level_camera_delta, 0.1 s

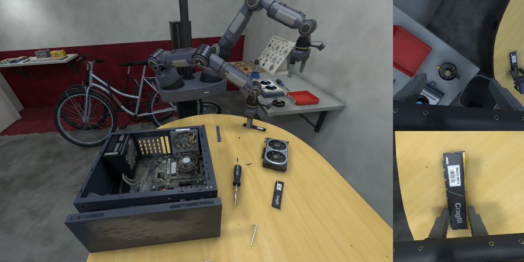R 285 619 915, -1 100 0, -49 0 -87, 32. L 540 360 1035, 0 100 0, -79 0 -61, 110. Base. Camera 633, -3 58 81, 100 5 0

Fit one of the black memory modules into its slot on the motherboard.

R500497500500500500468 L497500499498499501460
